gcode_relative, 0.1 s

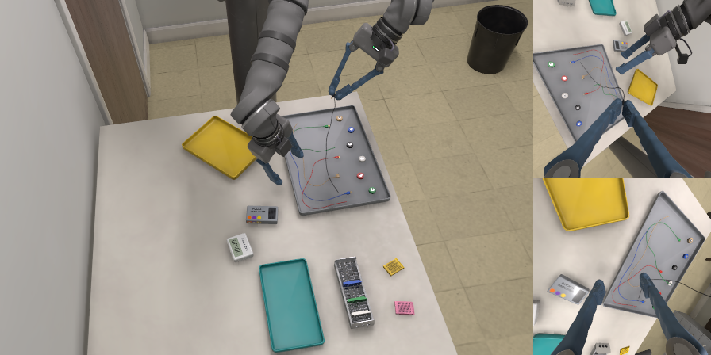R 571 -269 87, -3 32 -95, -24 92 31, 68. L 542 -102 213, -16 -59 -79, -74 -46 50, 2. Camera 1207 -717 1061, -52 32 -80, 56 83 -3

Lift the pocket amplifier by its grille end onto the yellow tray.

T1 G91 G1 X8.4 Y-11.8 Z1.3 A-3.4 B0.5 C5.7 S68.3
T2 G91 G1 X3.4 Y1.2 Z20.7 A0.1 B3.8 C6.7 S0.0
